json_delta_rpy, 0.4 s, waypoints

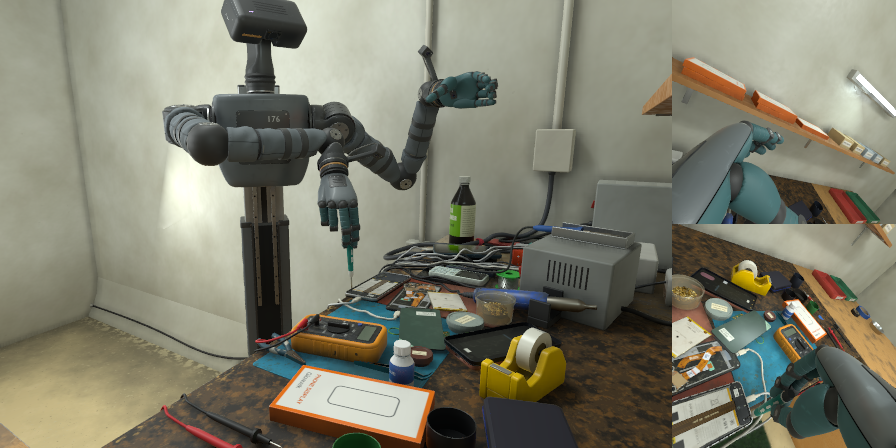R 353 150 120, 4 5 -100, 99 -11 4, 3, tips 15 37 124, 25 55 126, 6 53 125, -10 42 60, -22 41 54. L 322 387 411, 79 -56 -24, -61 -76 -23, 96, tips 15 12 123, 21 -106 124, 4 -106 125, -13 -107 122, -28 -104 102. Camera 1174 -46 342, -96 20 -22, 20 98 -1

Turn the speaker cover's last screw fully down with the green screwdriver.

{"right": {"position": {"x": 0.0, "y": 0.1, "z": 2.0}, "rotation": {"roll": -0.1, "pitch": 0.0, "yaw": 0.2}, "grip": 0.00, "thumb": {"thumb_x": 0.2, "thumb_y": 4.4, "thumb_z": -1.3}, "index": {"index_x": -1.7, "index_y": -3.9, "index_z": -1.1}, "middle": {"middle_x": -0.1, "middle_y": -1.8, "middle_z": -0.7}, "ring": {"ring_x": -0.7, "ring_y": -0.2, "ring_z": -0.1}, "little": {"little_x": 0.0, "little_y": -0.4, "little_z": 0.2}}, "left": {"position": {"x": -0.5, "y": 0.6, "z": -0.1}, "rotation": {"roll": 0.1, "pitch": 0.0, "yaw": 0.0}}}
